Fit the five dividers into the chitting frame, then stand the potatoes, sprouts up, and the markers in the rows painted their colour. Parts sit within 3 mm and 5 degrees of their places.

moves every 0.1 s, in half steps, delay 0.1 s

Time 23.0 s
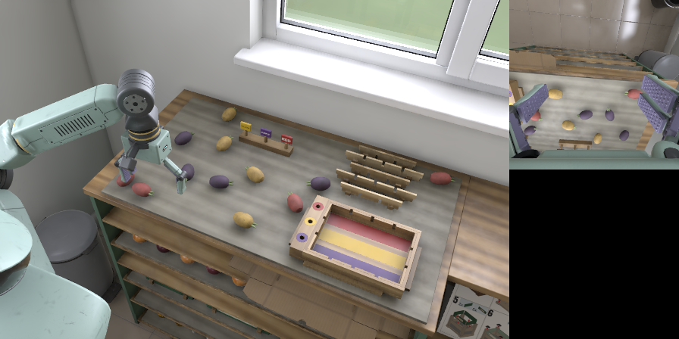C545 R444691431500600500407500536120e364666414

hold
B502498500
B507493498
B515487496
B522480495
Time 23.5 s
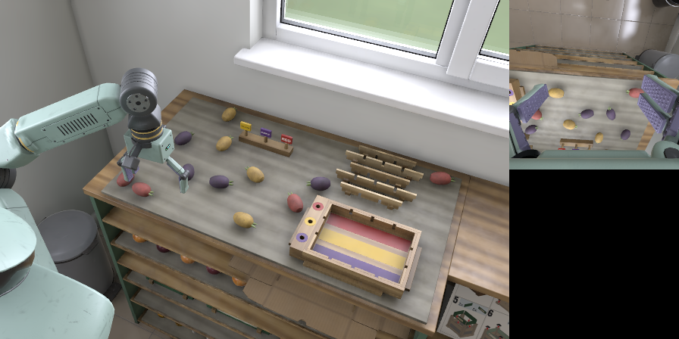C545 R447690432500600500407500536120e365666414

B528474494
B533469492
B537466491
B542462490
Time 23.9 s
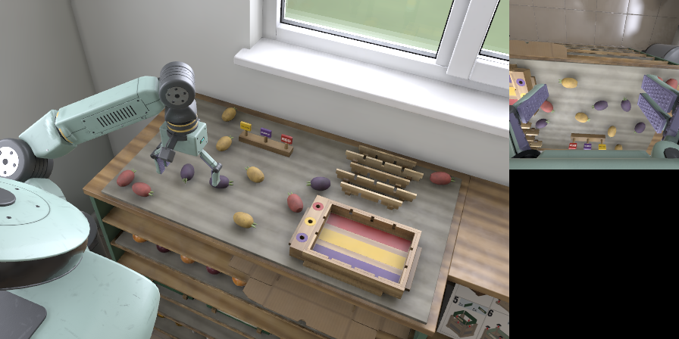C545 R466690438500600500408500538120e382666422

B544460490
B544459490
B543460490
B541461490
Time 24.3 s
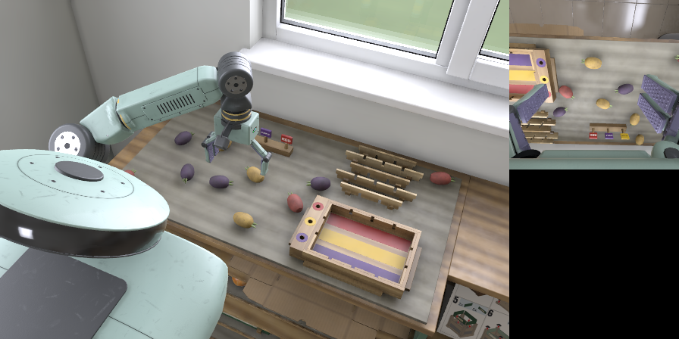C545 R493691448500600500409500541120e408666433

B539464491
B535468492
B530473493
B523479495
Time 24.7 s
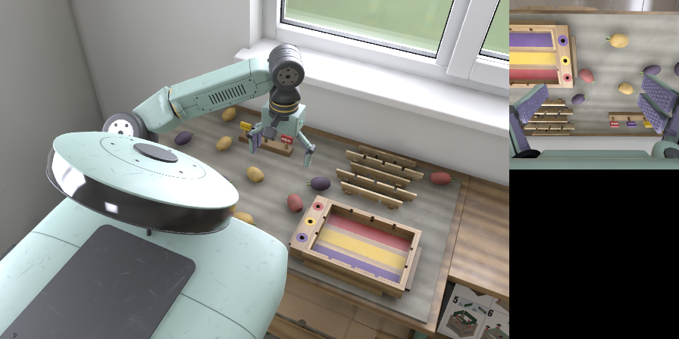C545 R518691455500600500410500543120e433666443

B517484496
B510491498
hold
hold
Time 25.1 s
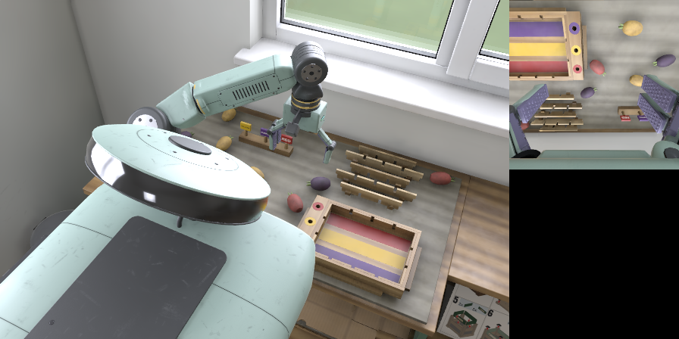C545 R527691457500600500410500544120e445666447

hold
hold
hold
hold
R516512508500488500460
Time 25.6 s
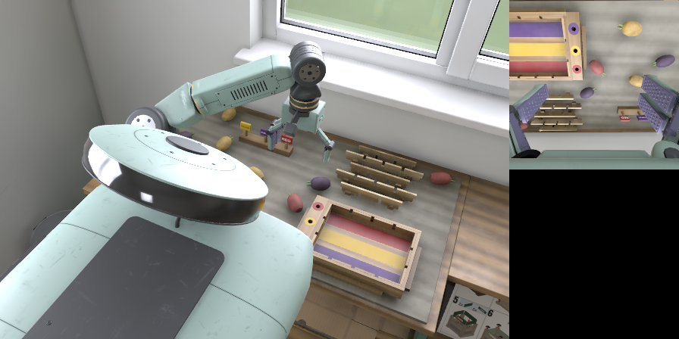C545 R526691457500600500410500544120e444666447

R534524513500476500460
R544530518500468500460e530494512
R548532520500466500460e538510526
R552534522500464500460e542518533
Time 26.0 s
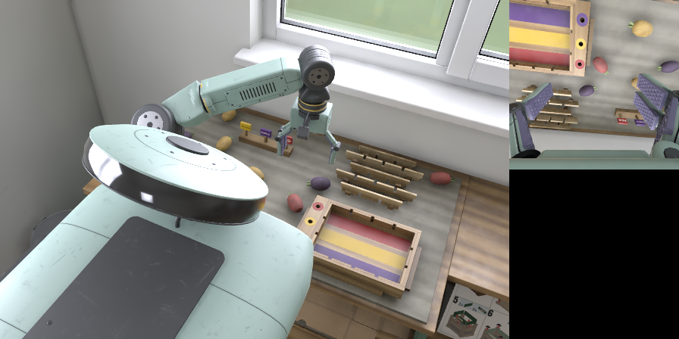C545 R533695460500600500405500530108e448664448

R552536522501462498460e545524536
R553536520501462498460e542518528
R552536522501464498460e540506518
R550534521503464499460e544518525
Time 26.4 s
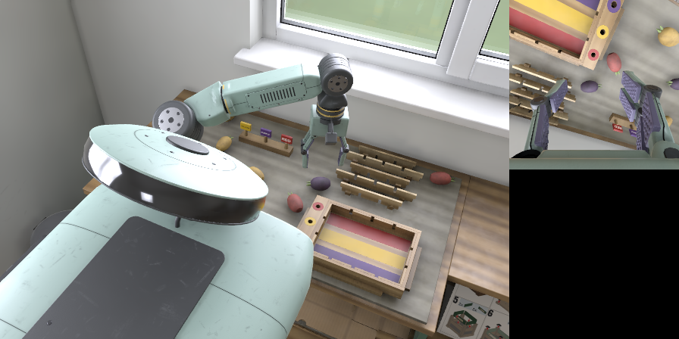C545 R544703464500600499400500502071e458668455

R550534521502464501462e546524525
R552536522500464500500
R553534520501462498500
R550534521501462498500
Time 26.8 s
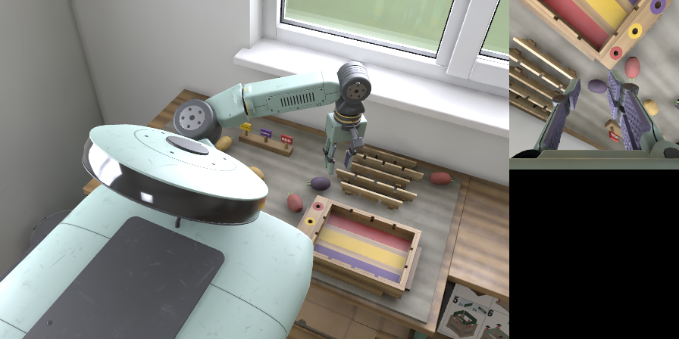C545 R555711469499600499403499474035e469672460

R552534522501464498500e545518516
R554536522501464498500e550532521
R552536522503464499500e548526515
R552536522503462499500
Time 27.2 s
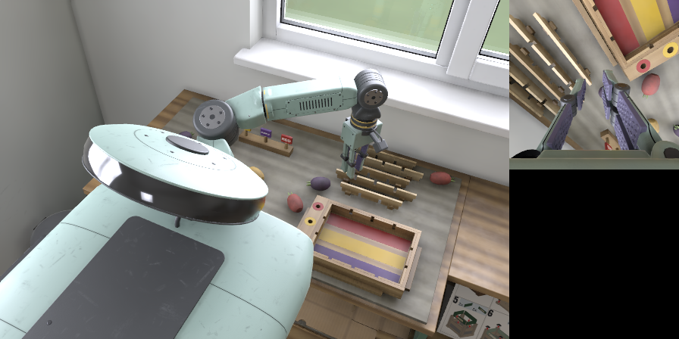C545 R567718473500600499414499448024e479675463

R553534520501462498500
R550534521501464498500
R550534521501464498500
R550534521500464500500
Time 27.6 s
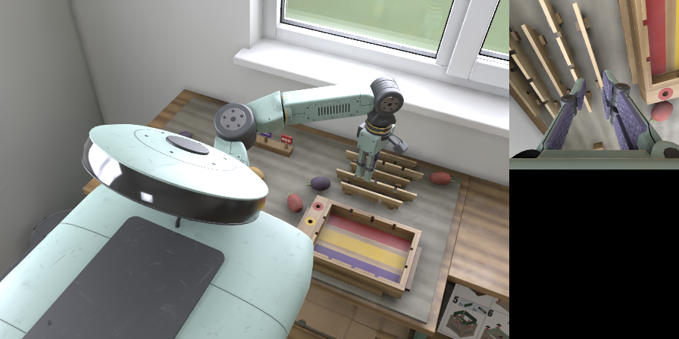C545 R578726478500600500433500426024e490678464

R550532521500466500500
R539526516501472498500
R523516508503482499500
R511506505
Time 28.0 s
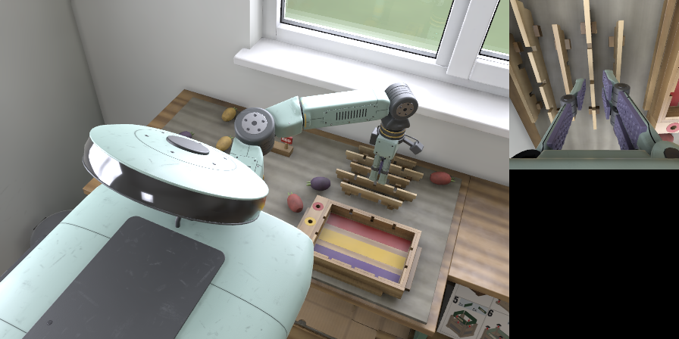C545 R588733482499600499453499412024e500681464

hold
hold
hold
R490512502
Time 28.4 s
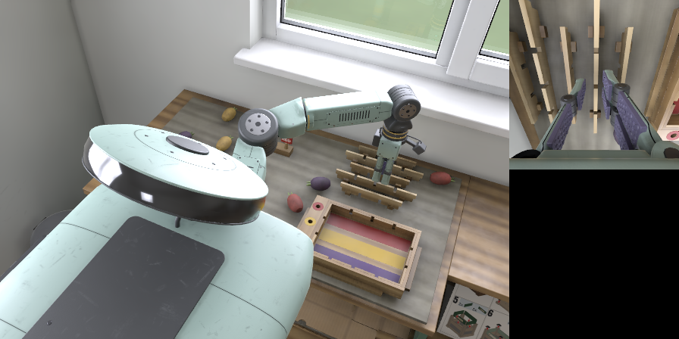C545 R590734483500600500456500410024e502682464

R480526504
R483536503
R490538502
R497532501
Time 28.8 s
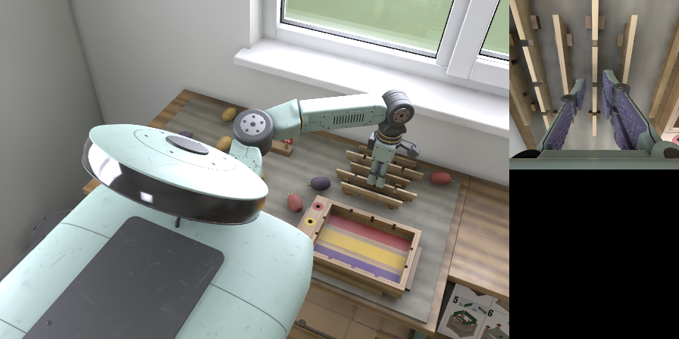C545 R587739483500600500456500410024e498684465

R500520500
R500512500
hold
hold
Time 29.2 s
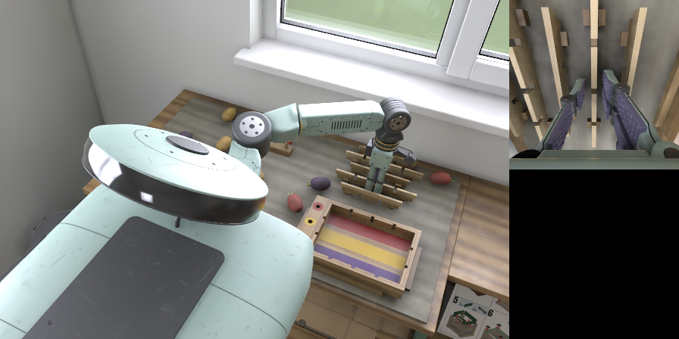C545 R586744483500600500456500410024e498686466

hold
R500498500500500500476
hold
R500500500
hold
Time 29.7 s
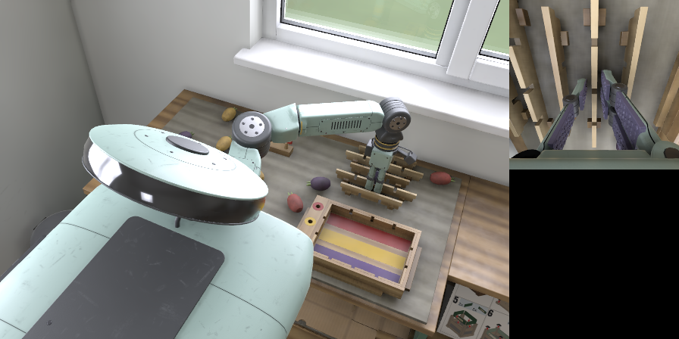C545 R586744484500600500456500410016e498686466

hold
hold
hold
hold
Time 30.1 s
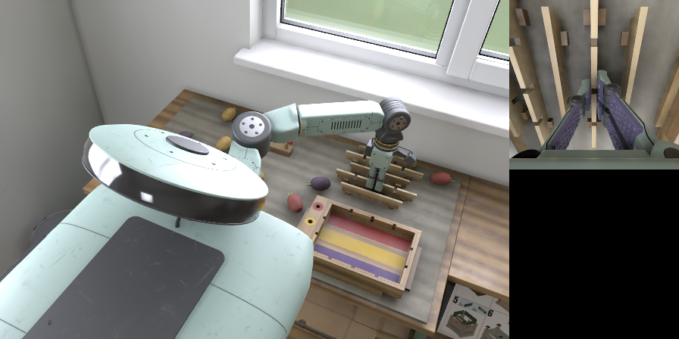C545 R586744484500600500456500410007e498686466

R500490500
R500472500
R497458492
R493456477
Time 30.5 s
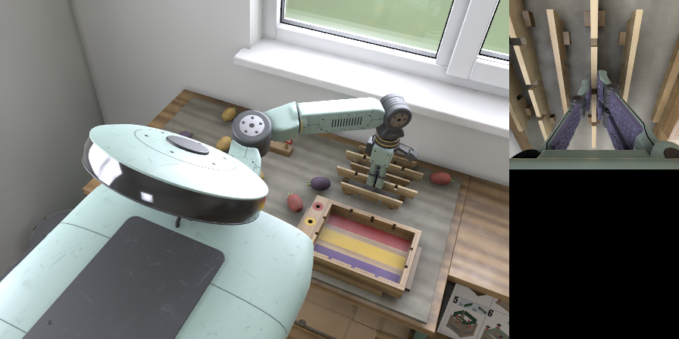C545 R586740483500600500456500410006e498685466

R486462454
R479476426
R473484406e468500503
R470488398e469506506
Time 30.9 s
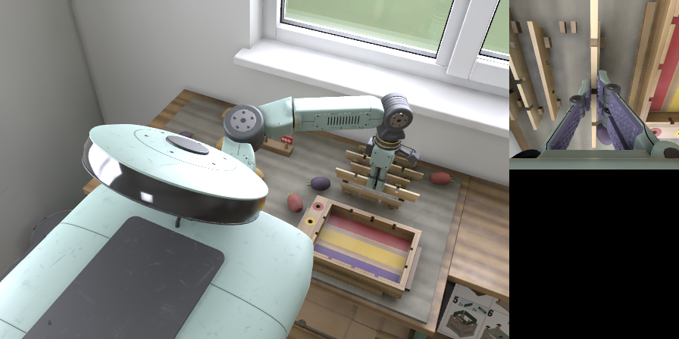C545 R583733471500600501456501410006e494679464

R471488401
R470488398
R470490398e489512504
R473494406e497520507
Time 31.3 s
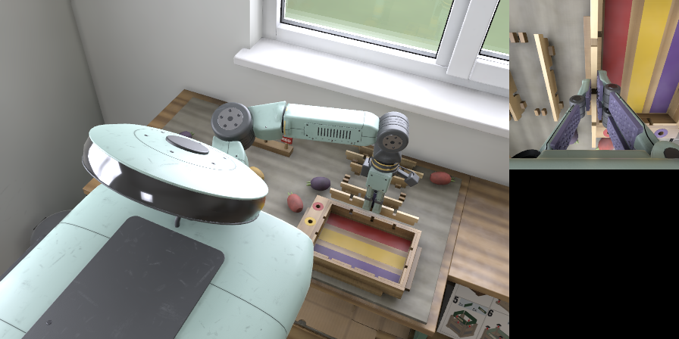C545 R576730449500600501456501410006e488677464

R479502426
R489512462
R497516488
R499510497
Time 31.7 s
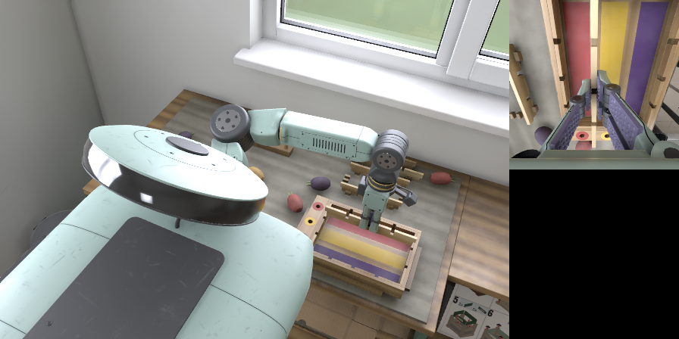C545 R572731436500600501456501410006e487680465

hold
R500500500
hold
R500504500
R500510500500498500500
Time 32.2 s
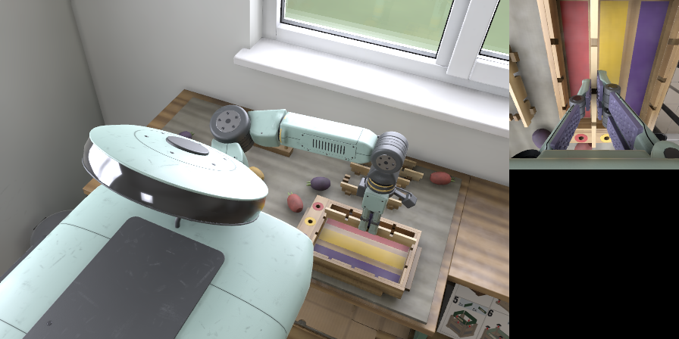C545 R572732436500600500456500410006e487680465

R500516500
R500516500
R500516500
R500516500
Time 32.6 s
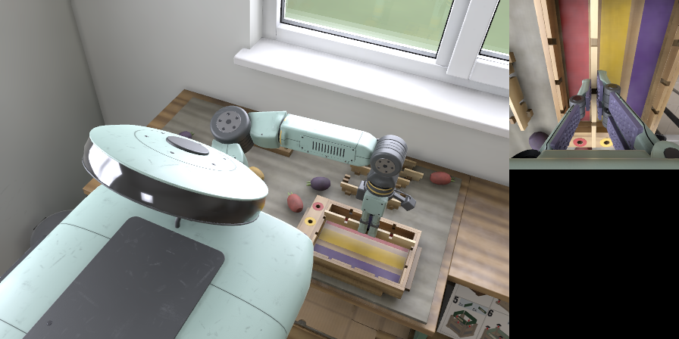C545 R572735436500600500457500410006e487681466

R499514502
R499510502
R500506500
R499502497
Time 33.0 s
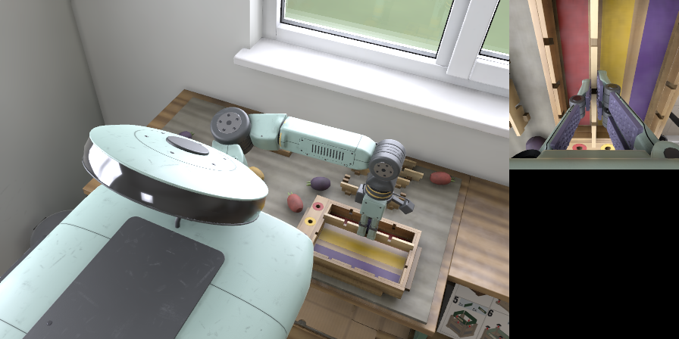C545 R572738436500600500457500410006e487683466

R499504497500500500500
R500506500
R500506500
R500504500
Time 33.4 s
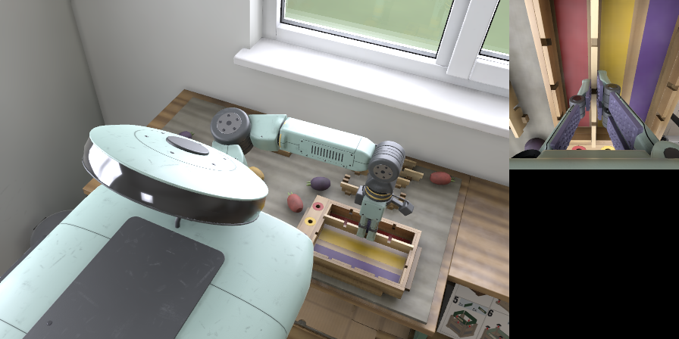C545 R572739436500600500457500410006e487683466

hold
hold
R500506500
R500512500
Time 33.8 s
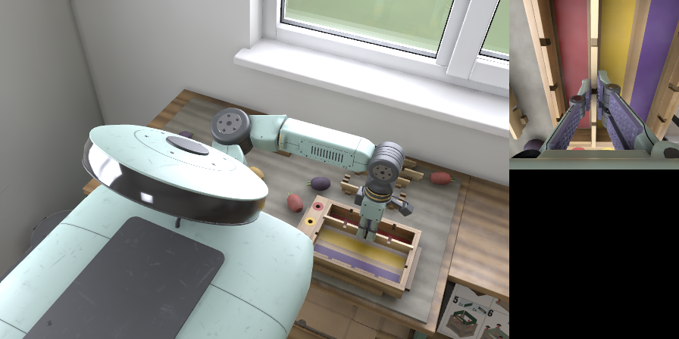C545 R572740436500600500457500410006e487683466

R500512500
R500508500
hold
hold
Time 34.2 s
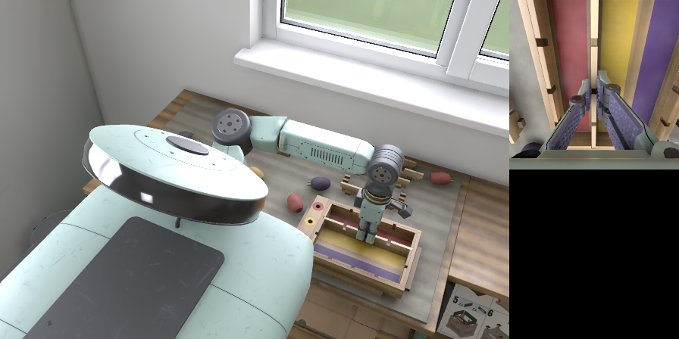C545 R572742436500600500457500410006e487684467

R500502500500500500517
hold
hold
hold
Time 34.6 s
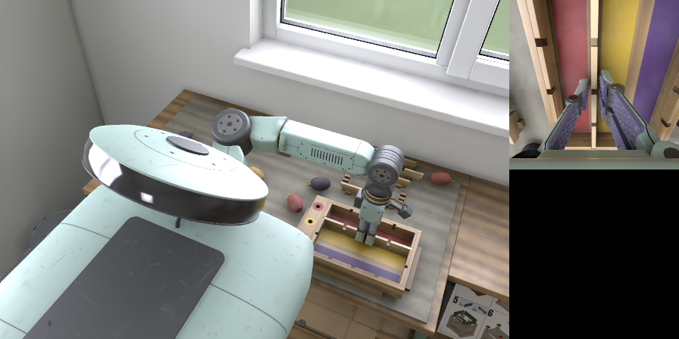C545 R572742436500600500457500410018e487684467

hold
hold
R500486500
R500464500
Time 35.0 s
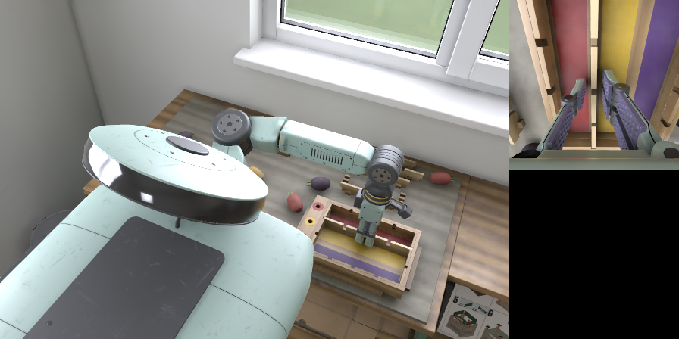C545 R572742436500600500457500410024e487684467

R507456519
R520466551
R532480579500500500500
R540492595
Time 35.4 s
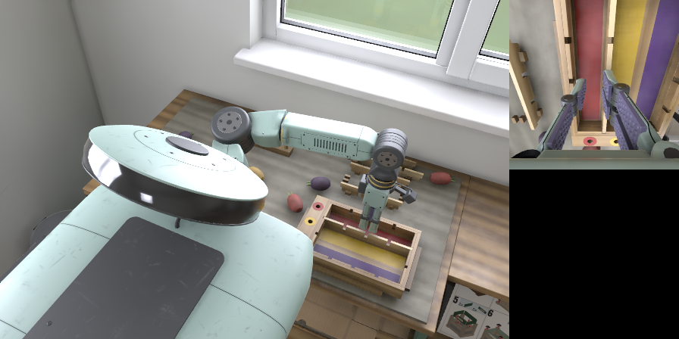C545 R575734443500600500457500410024e487682466

R542498601503500499500
R542500605
R543500603503500497500
R543500603
